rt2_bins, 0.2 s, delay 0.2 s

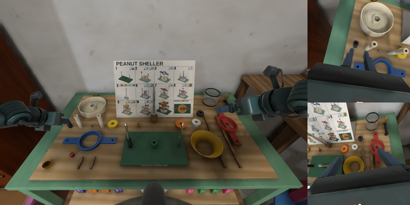R 460 -285 235, 67 13 -73, 19 -98 0, 110. L 518 416 97, 57 0 -82, -1 -100 0, 30. Base. Head 0 40. Camera 114 0 549, 77 0 -64, 0 -100 0

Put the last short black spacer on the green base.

0 128 128 128 128 128 128 0 128 129 128 128 128 128 185 128 128 128 128 128
